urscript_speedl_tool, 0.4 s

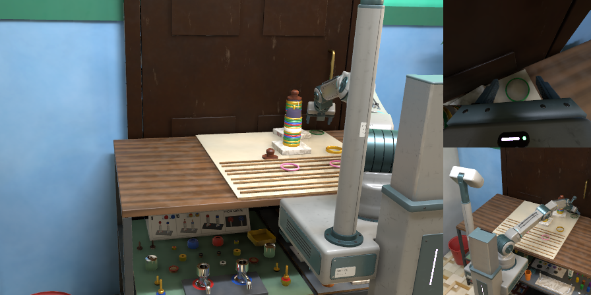R 439 535 2057, 8 70 71, 99 0 -11, 80. Base. Camera 599, 1 31 95, 100 -3 0

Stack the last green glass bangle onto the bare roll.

speedl(in_tool([-0.042, -0.005, 0.038, 0.00, 0.00, 0.00]), a=5)
rq_move(69)
set_base([0.000, 0.000, 0.000])
